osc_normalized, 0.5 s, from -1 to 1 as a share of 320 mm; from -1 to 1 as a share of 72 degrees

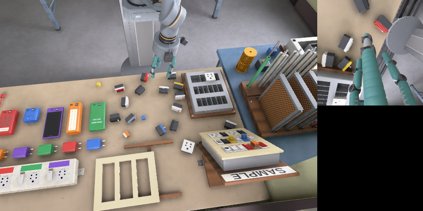R 506 47 68, -3 -12 -99, -46 -88 12, 66. Base. Camera 1081 -36 773, -49 7 -87, 13 99 1

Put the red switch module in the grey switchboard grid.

[-0.027, -0.137, -0.035, 0.013, 0.015, 0.090, -0.03, 0.000, 0.000, 0.000]
